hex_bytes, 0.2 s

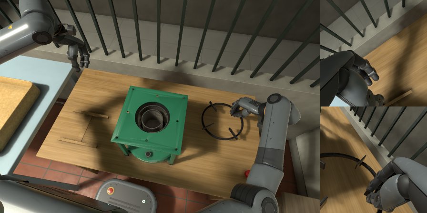R 368 712 364, -17 99 3, -47 -10 88, 0, tips 17 40 123, 24 55 125, 6 54 124, -13 53 120. L -304 491 456, -2 90 -43, -16 -42 -89, 29, tips 17 -24 124, 26 -69 125, 6 -69 125, -13 -40 66. Base. Camera 1520, 1 87 49, 100 -1 0

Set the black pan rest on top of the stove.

8267F978E7EF8037E1FFF800800800800800800800800800800800800800800800800800800B3A800800800800800800800800800800800800800800800
